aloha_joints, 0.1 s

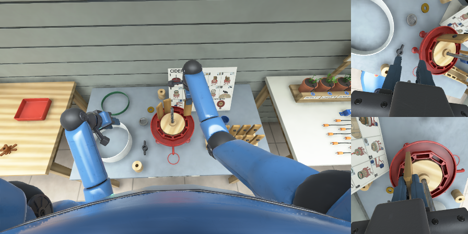R joints -15 28 75 0 -104 99, 586 -85 299, 0 0 -100, -99 -10 0, 11. L joints 19 -6 126 19 -102 9, 442 262 349, 37 -22 -90, 28 -90 33, 30. Torso joints 842. Base. Camera 96 -2 1029, 48 -2 -88, -3 -100 0
[0.327, -0.096, 2.199, 0.338, -1.785, 0.151, 0.31, -0.254, 0.494, 1.315, -0.002, -1.808, 1.723, 0.12, 0.842, 0.000, 0.000, 0.000]

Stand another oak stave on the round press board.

[0.327, -0.096, 2.199, 0.339, -1.785, 0.151, 0.31, -0.282, 0.550, 1.231, 0.007, -1.778, 1.911, 0.00, 0.842, 0.000, 0.000, 0.000]
